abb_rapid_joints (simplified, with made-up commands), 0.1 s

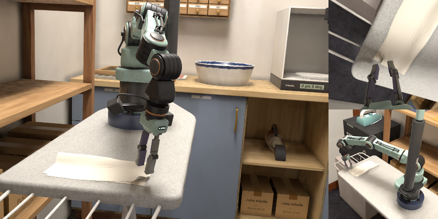R joints -19 77 -18 40 -34 72 -89, 484 120 923, -15 -17 -98, -70 -68 22, 22. Camera 1222 235 1179, -98 -11 -19, -12 99 5
MoveAbsJ [-19.4,76.6,-17.9,40.1,-33.8,71.8,-89.4], v10, fine, tool0;
g_MoveTo 21.8;

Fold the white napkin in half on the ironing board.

MoveAbsJ [-20.8,71.7,-21.6,48.7,-36.8,64.1,-88.7], v400, fine, tool0;
